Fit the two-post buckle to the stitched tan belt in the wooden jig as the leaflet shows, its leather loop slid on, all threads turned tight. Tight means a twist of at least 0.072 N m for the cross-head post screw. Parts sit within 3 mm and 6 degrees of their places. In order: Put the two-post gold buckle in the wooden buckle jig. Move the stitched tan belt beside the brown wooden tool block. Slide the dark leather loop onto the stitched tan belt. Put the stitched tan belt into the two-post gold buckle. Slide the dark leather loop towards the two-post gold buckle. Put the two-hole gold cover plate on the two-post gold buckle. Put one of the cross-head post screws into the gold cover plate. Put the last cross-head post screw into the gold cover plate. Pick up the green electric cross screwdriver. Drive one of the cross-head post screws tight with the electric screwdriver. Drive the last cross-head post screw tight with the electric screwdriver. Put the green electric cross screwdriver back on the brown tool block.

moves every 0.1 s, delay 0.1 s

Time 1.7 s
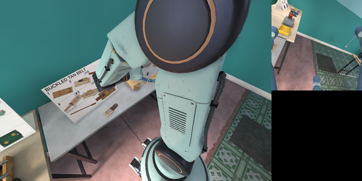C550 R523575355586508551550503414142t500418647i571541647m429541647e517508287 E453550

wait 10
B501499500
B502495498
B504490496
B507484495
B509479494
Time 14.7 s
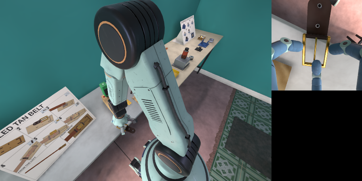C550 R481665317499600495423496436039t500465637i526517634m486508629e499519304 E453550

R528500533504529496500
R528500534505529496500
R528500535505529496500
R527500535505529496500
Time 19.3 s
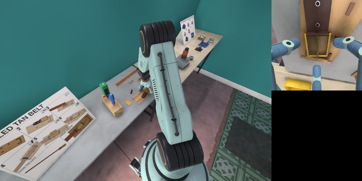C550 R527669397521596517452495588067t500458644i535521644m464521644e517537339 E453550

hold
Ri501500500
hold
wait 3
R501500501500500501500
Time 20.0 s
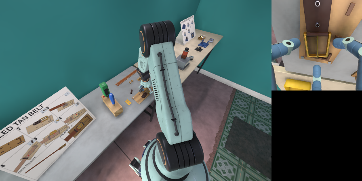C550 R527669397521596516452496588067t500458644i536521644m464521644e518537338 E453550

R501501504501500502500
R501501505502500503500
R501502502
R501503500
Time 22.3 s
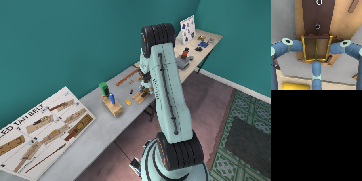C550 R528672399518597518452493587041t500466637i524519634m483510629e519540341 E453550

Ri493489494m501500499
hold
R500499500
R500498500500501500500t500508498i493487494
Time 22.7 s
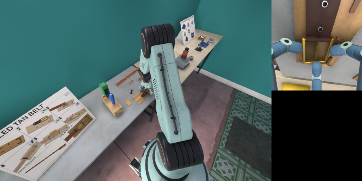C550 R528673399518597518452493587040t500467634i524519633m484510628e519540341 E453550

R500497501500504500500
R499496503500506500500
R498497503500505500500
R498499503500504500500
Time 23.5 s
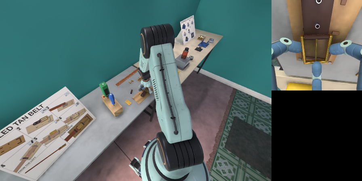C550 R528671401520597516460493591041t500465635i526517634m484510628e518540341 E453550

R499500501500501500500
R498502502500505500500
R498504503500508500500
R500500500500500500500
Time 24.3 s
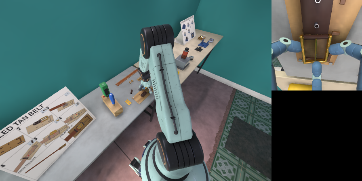C550 R528672400520597515462493592041t500465635i526517633m484510628e518541342 E453550

hold
hold
R500499502501502501500
R500498503502504502500
R500499503502504502500
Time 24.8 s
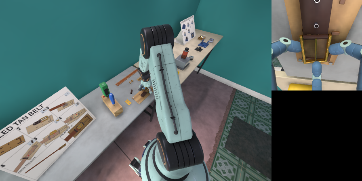C550 R528672401519597516464492593041t500464635i527516633m484510628e519540342 E453550

R499500503501503501500
R498500502501502501500
hold
hold
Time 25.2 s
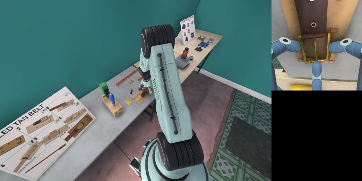C550 R528672401518597516466491594042t500464635i528515633m484510628e519540342 E453550

hold
R499498502
R500497501500502500500
R499496502500504500500
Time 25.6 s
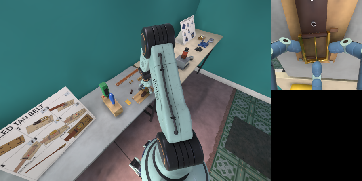C550 R529671401518597516467491594042t500464635i528515634m484510628e519540341 E453550

R499496503500505500500
R499497504
R498499504
Ri488491492
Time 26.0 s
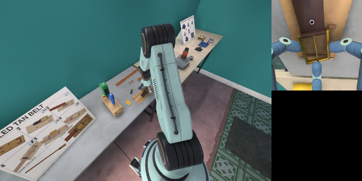C550 R529670402519597515470491595042t500464635i529515634m484510628e519540341 E453550

hold
hold
R499501501501502500500
R499501501501503500500
R499501500501504500500
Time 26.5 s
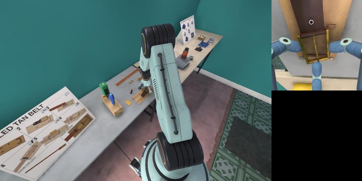C550 R529670402520597515471491595042t500464635i529514634m484510628e519540341 E453550

R500501500500505501500
R500501500500506501500
R500501500501506500500
R500501500501506500500
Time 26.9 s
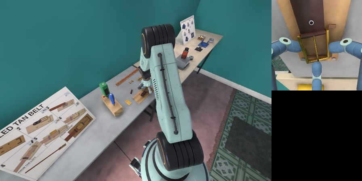C550 R529671401520597514478490597042t500464635i529514633m484510628e519540342 E453550

R500502501500505500500
R500502502t500510497i488492492
R500501503
hold
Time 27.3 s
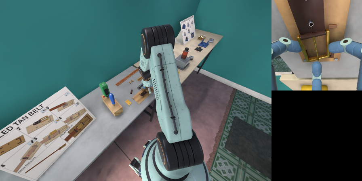C550 R530671401520597513481491598042t500464635i528515633m484510628e519541342 E453550

hold
hold
R500500501
R501500500
hold
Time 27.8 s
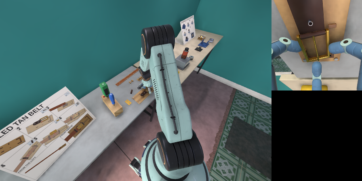C550 R530671401520597513481491598042t500464635i527516633m484510628e519541342 E453550

R502500500
R503500499500501500500
hold
hold
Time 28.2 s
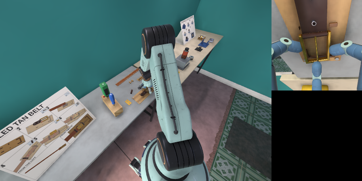C550 R531671401521597513482490598041t500465635i526518632m484510628e520541342 E453550

hold
R499500500500499500500
hold
R498500501500498500500
R497499501500497500500
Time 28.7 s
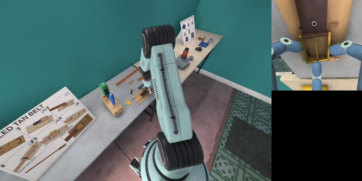C550 R530671401520597514481490598041t500465635i526518632m484510628e519541342 E453550

R497500501500497500500i491487494
R498500501500497500500
hold
hold
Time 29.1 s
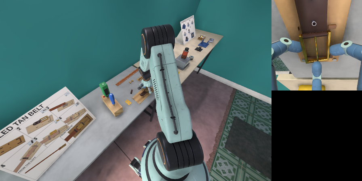C550 R529671401520597514477490597041t500465635i526518633m484510628e519541342 E453550

hold
R499500500501499501500
R499500500502498502500
R499501500
hold
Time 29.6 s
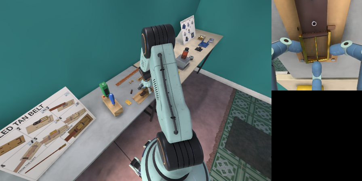C550 R529671401518597516475488596041t500465635i526518633m484510628e519540342 E453550

R499502500
R500502500
R500502500
R500502500
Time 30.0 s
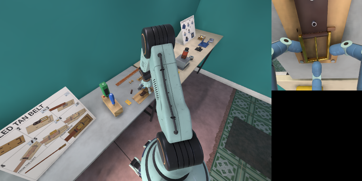C550 R529672401518597517475488596041t500465635i526518633m484510628e519541342 E453550

R500503500
R500503500i492487494
R500503501500500500500
R500500500
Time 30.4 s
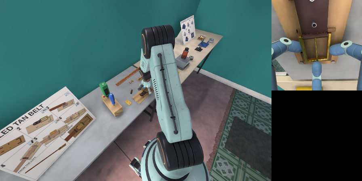C550 R529673402518597517475488596041t500465635i526518632m484510628e519541342 E453550

hold
hold
hold
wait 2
R501500501
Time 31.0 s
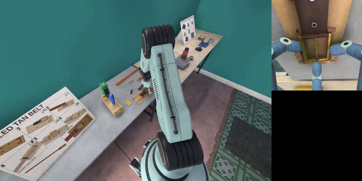C550 R529673401518597517475488596041t500465635i526518633m484510628e519541342 E453550

R502500501
hold
hold
Rt500507498i494490496
R500499500t500502499i498497499
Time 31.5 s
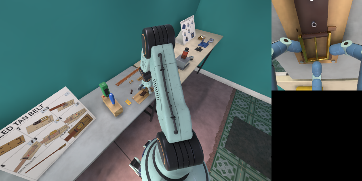C550 R529673402518597517475488596041t500465635i526518633m484510628e520541342 E453550

R500498500t500499501i501500500m499501500
R500497501t500496504i503502503m497502500
R500495501t500496505i503502504m496502500
R500494500t500496504i502501503
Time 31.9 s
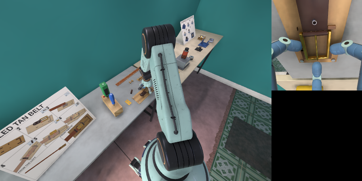C550 R529671402518597517475488596047t500461639i529519635m482511628e520540341 E453550

R500495500t500503498i501499501m491505506
R500496500t500504496m491505507
R500497500m492505506
Rt500502498i500499499m495503503
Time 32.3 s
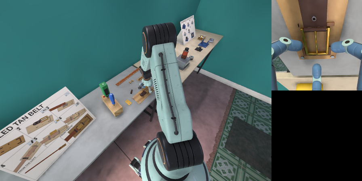C550 R529669402518597517475488596052t500464637i530519636m473516634e520539340 E453550

hold
hold
R498494497500499500500
R495488491500497500500
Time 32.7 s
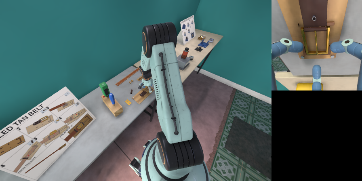C550 R529668401517597517474488596053t500465636i530518636m470517636e520538339 E453550

R487486477498491499500
R479488464497484497500
R475491458496480496500
R475493457495477496500
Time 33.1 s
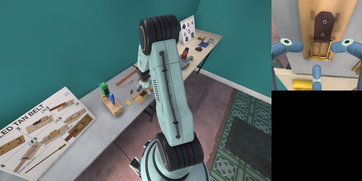C550 R521663388518597517455492589053t500465636i530518636m470517636e516530331 E453550

R476494458495476496500
R476495458495475495500
R477496460494474495500
R477497460494474495500
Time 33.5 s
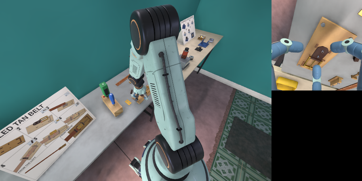C550 R511661369518597517425502566053t500465636i530518636m470517636e510524320 E453550

R477498460494474496500
R477498460494474496500
R477498460494474495500
R477499459494475495500
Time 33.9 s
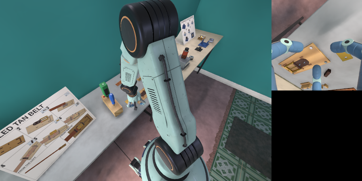C550 R500660352519597517406513531053t500465636i530518636m470517636e505520311 E453550

R476501458495476496500
R475504458495477497500
R476509459495479497500
R479515463495482497500
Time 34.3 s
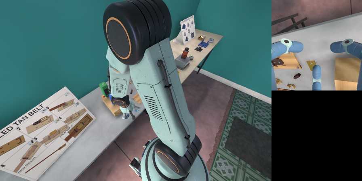C550 R488662332519597517402521492053t500465636i530518636m470517636e499519304 E453550

R485521475497489498500
R492523487498495500500
R497518495
R500511498499499500500
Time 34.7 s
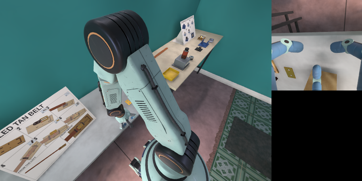C550 R485670326519597516404521484053t500465636i530518636m470517636e490525305 E453550

R500506500
R500502500
hold
hold
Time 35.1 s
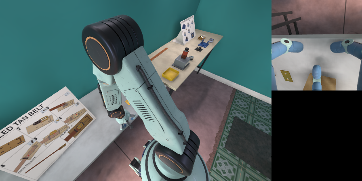C550 R485671326519597516404522483053t500465636i530518636m470517636e489526306 E453550

R500500501
R499500502
R497500504
R496500504
R497500504
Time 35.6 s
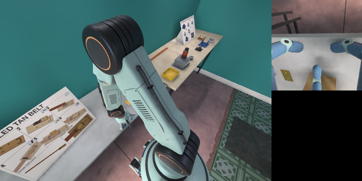C550 R485671327519597516404522483053t500465636i530518636m470517636e489526307 E453550

R497500504
R496500504
R496500505
R496500505m498501500
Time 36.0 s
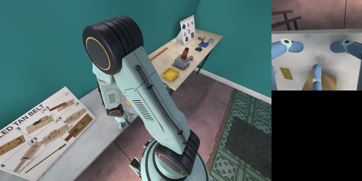C550 R483671329519597516404522483052t500465636i530518636m472517635e489527307 E453550

R495500505m497501501
R495501506500501500500
R496501505m496502501
R497500505
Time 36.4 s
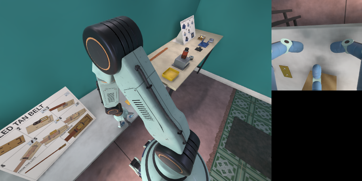C550 R482671331519597516404521484053t500465636i530518636m471517636e488527308 E453550

R496500505500500500500
R496500505
R496500505
R496500505
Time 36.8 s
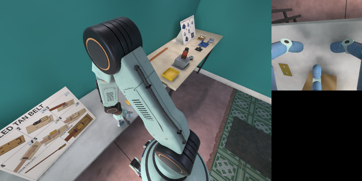C550 R480671332519597517404521483053t500465636i530518636m470517636e488528308 E453550

R496500506
R496500505m497502499
R497500503
R498500501m497501499
